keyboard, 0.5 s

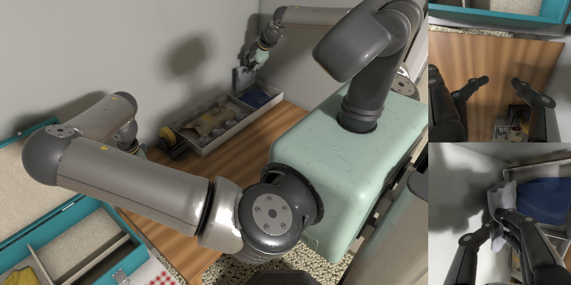R 137 723 1245, -34 87 35, 62 49 -62, 0, tips 0 -9 146, 23 2 146, 0 9 149, -23 2 146. L -265 767 631, -4 100 5, -71 -6 70, 39, tips 0 30 145, 23 -102 130, 0 -27 146, -23 -103 129. Base. Camera 886, -2 69 72, 100 3 0

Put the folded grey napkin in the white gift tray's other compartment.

R> f19
